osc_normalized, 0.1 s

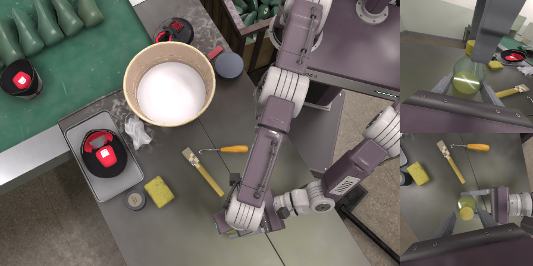R 586 -218 152, 0 0 -100, -60 80 0, 60. L 586 -221 53, 45 -78 -43, -87 -50 0, 70. Camera 674 -281 1192, -27 -8 -96, -27 96 -1

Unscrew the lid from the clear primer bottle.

[0.002, 0.003, 0.000, 0.000, 0.000, 0.000, 0.64, 0.000, 0.000, 0.000, 0.000, 0.000, 0.000, -0.08]
